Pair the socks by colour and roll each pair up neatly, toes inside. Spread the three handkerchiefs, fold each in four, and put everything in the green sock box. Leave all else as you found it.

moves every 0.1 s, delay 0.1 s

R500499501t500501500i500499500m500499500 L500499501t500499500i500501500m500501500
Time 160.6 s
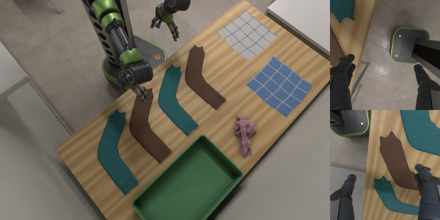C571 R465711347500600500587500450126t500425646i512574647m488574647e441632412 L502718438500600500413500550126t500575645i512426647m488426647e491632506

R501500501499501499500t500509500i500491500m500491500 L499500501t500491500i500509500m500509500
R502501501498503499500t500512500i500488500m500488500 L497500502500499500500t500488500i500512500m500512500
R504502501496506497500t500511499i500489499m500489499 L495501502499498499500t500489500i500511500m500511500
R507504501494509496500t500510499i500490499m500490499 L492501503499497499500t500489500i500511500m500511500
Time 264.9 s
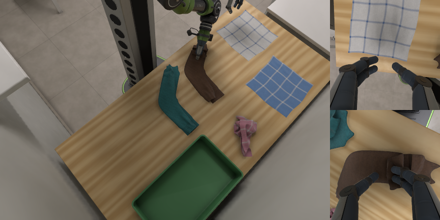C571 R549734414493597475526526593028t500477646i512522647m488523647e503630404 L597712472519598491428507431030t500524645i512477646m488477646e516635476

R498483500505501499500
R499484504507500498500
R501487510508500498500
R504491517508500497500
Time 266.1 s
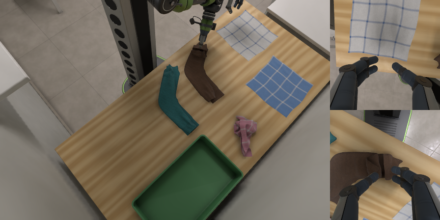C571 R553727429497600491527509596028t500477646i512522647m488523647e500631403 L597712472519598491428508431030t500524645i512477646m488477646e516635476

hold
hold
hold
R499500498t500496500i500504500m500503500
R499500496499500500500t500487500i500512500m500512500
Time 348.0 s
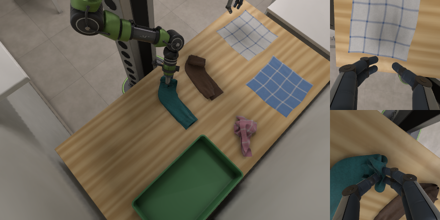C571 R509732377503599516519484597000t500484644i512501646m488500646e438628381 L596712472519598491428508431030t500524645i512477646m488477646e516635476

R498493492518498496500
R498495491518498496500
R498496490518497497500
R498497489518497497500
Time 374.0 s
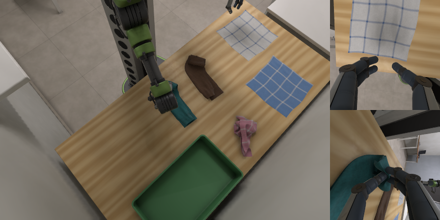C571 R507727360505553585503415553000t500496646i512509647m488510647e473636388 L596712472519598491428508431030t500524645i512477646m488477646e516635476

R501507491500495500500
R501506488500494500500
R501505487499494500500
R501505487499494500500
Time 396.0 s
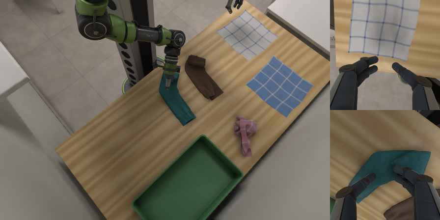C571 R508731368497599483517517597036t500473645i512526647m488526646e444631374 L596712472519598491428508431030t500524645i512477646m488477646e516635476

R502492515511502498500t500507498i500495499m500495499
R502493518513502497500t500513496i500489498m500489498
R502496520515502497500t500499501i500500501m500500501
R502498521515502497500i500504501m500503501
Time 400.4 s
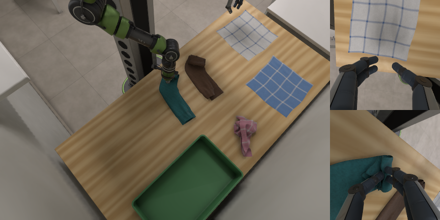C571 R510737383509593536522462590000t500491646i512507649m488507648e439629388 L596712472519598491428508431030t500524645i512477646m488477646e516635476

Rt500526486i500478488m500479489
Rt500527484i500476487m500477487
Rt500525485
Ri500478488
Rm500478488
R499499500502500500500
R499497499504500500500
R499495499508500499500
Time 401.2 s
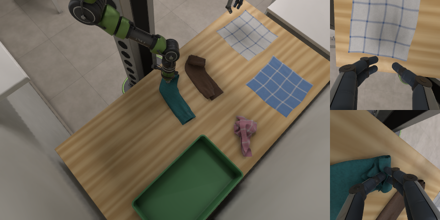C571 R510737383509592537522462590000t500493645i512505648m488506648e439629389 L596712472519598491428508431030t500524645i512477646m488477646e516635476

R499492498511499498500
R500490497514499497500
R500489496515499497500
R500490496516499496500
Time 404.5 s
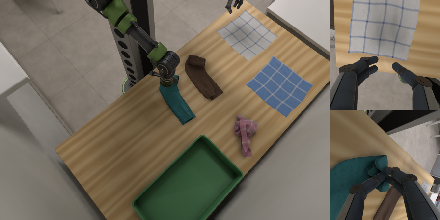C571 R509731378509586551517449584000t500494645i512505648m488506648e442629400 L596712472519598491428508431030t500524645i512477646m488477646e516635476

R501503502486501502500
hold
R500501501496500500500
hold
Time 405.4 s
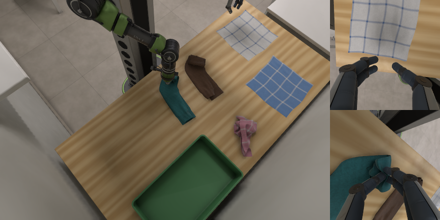C571 R509732379508593536519463591000t500494645i512505648m488506648e438628393 L596712472519598491428508431030t500524645i512477646m488477646e516635476

R500499498494500501500t500482501i500512499m500516499
R499499499493500501500t500480502i500519500m500518500
R499499500493500502500t500484502i500516501
R499500501493500502500t500494500i500509500m500506500
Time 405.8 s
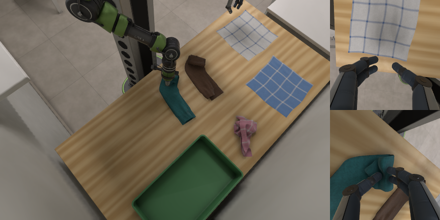C571 R509732378506595531519469593019t500481645i512515646m488518646e437628390 L596712472519598491428508431030t500524645i512477646m488477646e516635476

R500500502493500502500t500499500i500503500
R501499503493500501500
R501497505493500501500
R501495507494500501500
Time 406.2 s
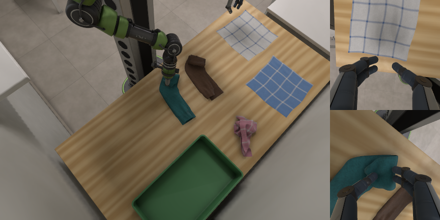C571 R509732379504598522520478596032t500475645i512524646m488524646e437628382 L596712472519598491428508431030t500524645i512477646m488477646e516635476

R501494509496501501500
R501494510
R501494509500502500500
R500496506500501500500
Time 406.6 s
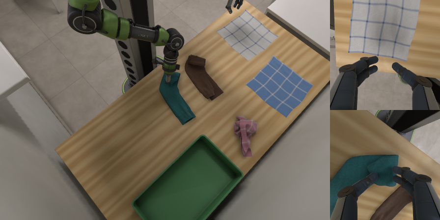C571 R510730381503599517521483596032t500475645i512524646m488524646e438628377 L596712472519598491428508431030t500524645i512477646m488477646e516635476

hold
R500499501
hold
hold
hold
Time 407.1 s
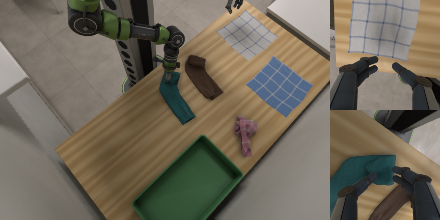C571 R510729382503599517522483596032t500475645i512524646m488524646e438628377 L596712472519598491428508431030t500524645i512477646m488477646e516635476

R500500503498501500500t500503500i500496500m500496500
R501500505495501501500i500498500m500498500
R502500508492502502500t500511497i500492498m500492498
R502500510489502503500t500502500i500498500m500498500
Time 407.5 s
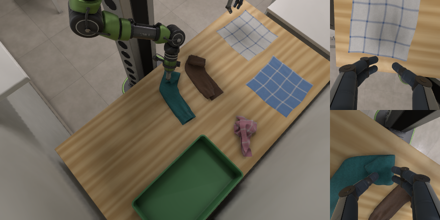C571 R510729383503599512523487597024t500479645i512521646m488521646e441629374 L596712472519598491428508431030t500524645i512477646m488477646e516635476

R503501512487503503500t500508497i500493498m500493498
R503502512486503503500t500497502i500502501m500502501
R503503511486503503500i500502501m500502501
R503505510486503504500
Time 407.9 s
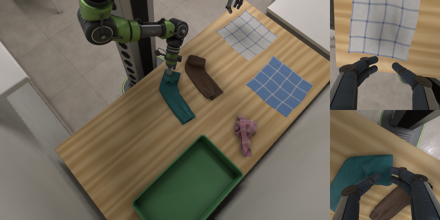C571 R511730386500600498526502597019t500482644i512518646m488518646e448631370 L596712472519598491428508431030t500524645i512477646m488477646e516635476

R502509508486502504500
R502513507487502504500
R500516504491501503500
R500516501
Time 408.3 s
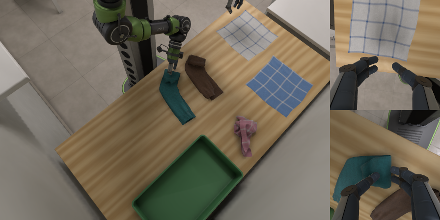C571 R512734389495598481528519594023t500479646i512520646m488520646e462635374 L596712472519598491428508431030t500524645i512477646m488477646e516635476

R499511499
hold
hold
hold
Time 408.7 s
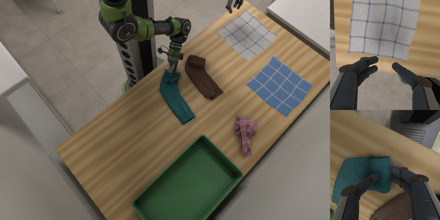C571 R512736389494598480528521594023t500479646i512520646m488520646e464635375 L596712472519598491428508431030t500524645i512477646m488477646e516635476

R499500500
hold
R499500498503500499500
R498500496507500498500
R496500492513500497500
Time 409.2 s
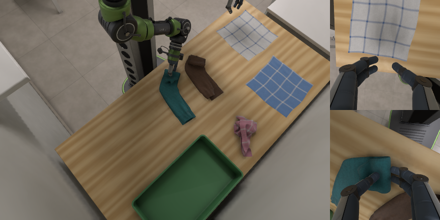C571 R512737388495598482528519594023t500479646i512520646m488520646e463635375 L596712472519598491428508431030t500524645i512477646m488477646e516635476

R496500490517500495500
R495500489520500494500
R495500490520500493500
R496500492517500494500
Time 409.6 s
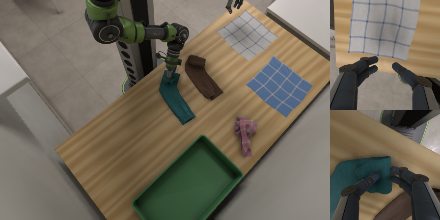C571 R511737385501600505529495596023t500479646i512520646m488520646e449632373 L596712472519598491428508431030t500524645i512477646m488477646e516635476

R498500494513500495500t500499500
R499500497
hold
Rt500498500
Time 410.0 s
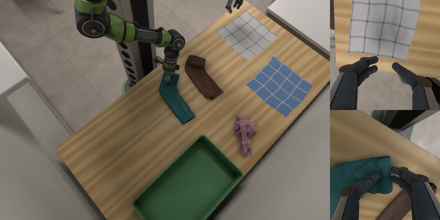C571 R510737384505599516528483594022t500480645i512520646m488520646e443630376 L596712472519598491428508431030t500524645i512477646m488477646e516635476

hold
Rt500497500
hold
Rt500497501
hold
R500500500501500500500t500502501i500495500m500495500
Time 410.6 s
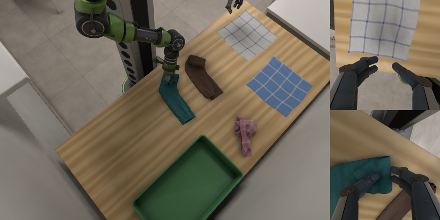C571 R510737384505599516528483594024t500479645i512520646m488520646e443630376 L596712472519598491428508431030t500524645i512477646m488477646e516635476

R499500499503500499500t500509500
R499500498505500499500t500504500i500495500m500495500
R499500497506500498500t500505500i500495500m500495500
R499500497506500498500t500501500i500499500m500499500
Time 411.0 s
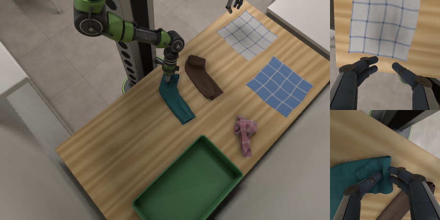C571 R510737384506598520528479594014t500484645i512515647m488515647e442630377 L596712472519598491428508431030t500524645i512477646m488477646e516635476

R499501498506500498500t500510496i500493497m500492497
R499501498506500498500t500519491i500486494m500486494
R499501498507500498500t500520490i500484493m500484493
R499500497506500498500t500515493i500487495m500487495
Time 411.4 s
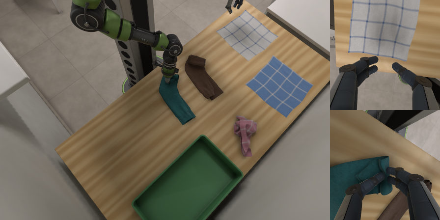C571 R510737383508596527528472592002t500491643i512511645m488510645e440629382 L596712472519598491428508431030t500524645i512477646m488477646e516635476

Rt500514493i500488495m500488495
Rt500513494m500489495
Rt500512495i500489496m500489496
Rm500490496
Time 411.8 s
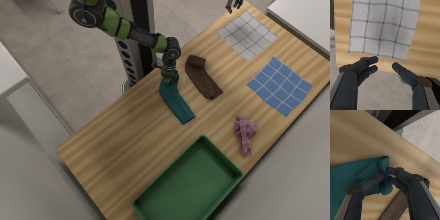C571 R510737383509595531527468591002t500491643i512511646m488510646e439629386 L596712472519598491428508431030t500524645i512477646m488477646e516635476

Rt500511495i500490496
hold
Rt500510496i500491497m500491497
Rt500509496m500492497
Rt500508497i500492497
Rt500507497m500493497
R499499500502500500500i500493497
R499497499505500499500t500506498m500494498
R499495499509500498500i500494498
R499493498512500497500
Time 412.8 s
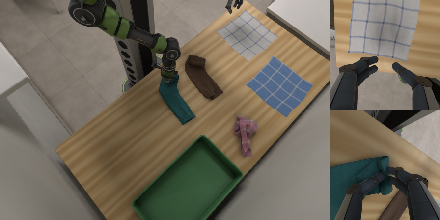C571 R510736382510593536527463589003t500491644i512511646m488511646e439629389 L596712472519598491428508431030t500524645i512477646m488477646e516635476

R499491497514499496500
R498490496515499495500t500505498m500495498
R498490495516499495500i500495498
R499491495517499495500t500504498m500496498
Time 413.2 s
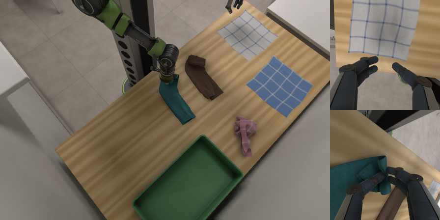C571 R509733382514585551524447581003t500491644i512511646m488511646e442628400 L596712472519598491428508431030t500524645i512477646m488477646e516635476

R499491494517498495500t500504499
R499492493517498495500t500503499i500496499m500496499
R498492492517498495500
R498493492518498496500
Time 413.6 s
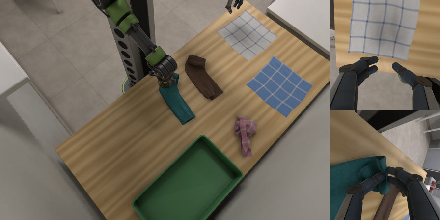C571 R509730380518572567519430569003t500491644i512511646m488510646e453630407 L596712472519598491428508431030t500524645i512477646m488477646e516635476

R498494492518498496500
R498495492518498496500i500497499m500497499
R498496491517498496500t500502500
R498496490517498496500t500501500i500498499m500498499
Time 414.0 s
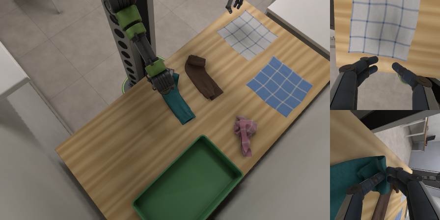C571 R509727378520555581514416553003t500491644i512511646m488510646e464633402 L596712472519598491428508431030t500524645i512477646m488477646e516635476

R497497489517498496500
R497497488518498496500t500501500
R497498488517498496500i500499500m500499500
R497498487516498496500t500500501
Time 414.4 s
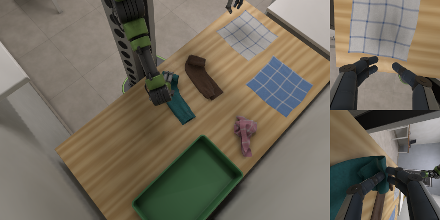C571 R508726374521536591508407535003t500490645i512510646m488510646e472636391 L596712472519598491428508431030t500524645i512477646m488477646e516635476

R497499488514499497500
R497499490511499498500
R498499494507499499500
R499499497504499499500
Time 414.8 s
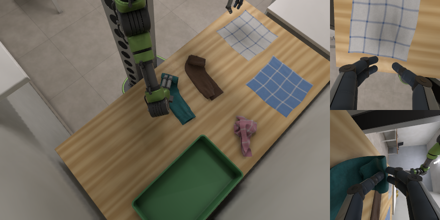C571 R507725370520522596505402521004t500489646i512510646m488510646e477636379 L596712472519598491428508431030t500524645i512477646m488477646e516635476

hold
R499500500500500500500
R499500501
hold
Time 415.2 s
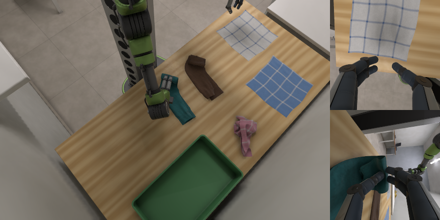C571 R507725370520520596504402520004t500489646i512510646m488510646e477636378 L596712472519598491428508431030t500524645i512477646m488477646e516635476

hold
hold
R499500497500499500500
R499500494500498500500
R499500489499497500500
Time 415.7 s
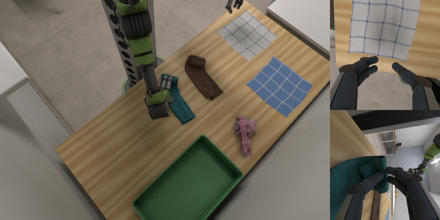C571 R507725369519520596504402520004t500489646i512510646m488510646e477636377 L596712472519598491428508431030t500524645i512477646m488477646e516635476

R499501486498496500500
R499502483496495500500
R499504484494495500500
R499505486493495501500
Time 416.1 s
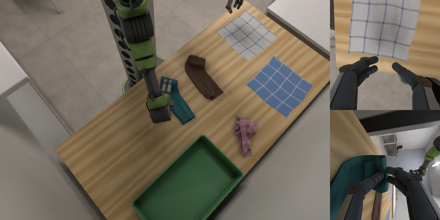C571 R507726364514524596504403524004t500489646i512510646m488510646e479635372 L596712472519598491428508431030t500524645i512477646m488477646e516635476

R500505489492496501500
R499504491492497501500
R499504493492498500500
R499504494492498500500
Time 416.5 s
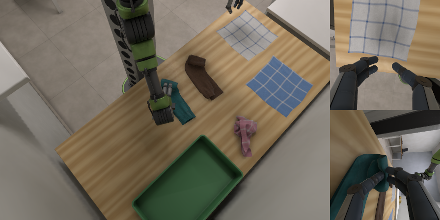C571 R507728360510533594503405532004t500489646i512510646m488510646e479636373 L596712472519598491428508431030t500524645i512477646m488477646e516635476

R499503495492498501500
R500502497492498501500
R500502498492498501500
R500502499493498500500
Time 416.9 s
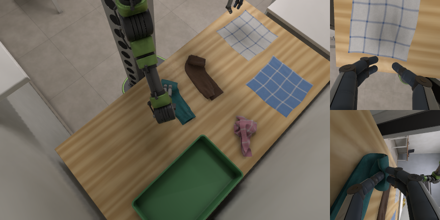C571 R507730359507541591503409541004t500489646i512510646m488510646e478636377 L596712472519598491428508431030t500524645i512477646m488477646e516635476

R499501500495499500500
hold
hold
hold
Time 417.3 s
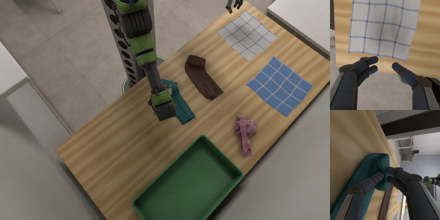C571 R507730358506545589503411545004t500489646i512510646m488510646e477636379 L596712472519598491428508431030t500524645i512477646m488477646e516635476

R500499496500498500500
R500499492500497500500
R501498488499495500500
R501499486498493500500
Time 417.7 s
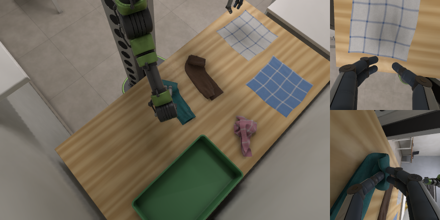C571 R507730356504546589502411546003t500489646i512510646m488510646e478636377 L596712472519598491428508431030t500524645i512477646m488477646e516635476

R501501486496492500500
R501502487494493500500
R500503491492495500500
R499503494491497500500
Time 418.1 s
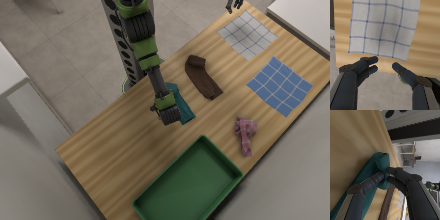C571 R507731351497551586498414551003t500489646i512510646m488510646e479636375 L596712472519598491428508431030t500524645i512477646m488477646e516635476

R499503497491498499500
R500503498491499499500
R500502500493499499500
R499502500494500500500
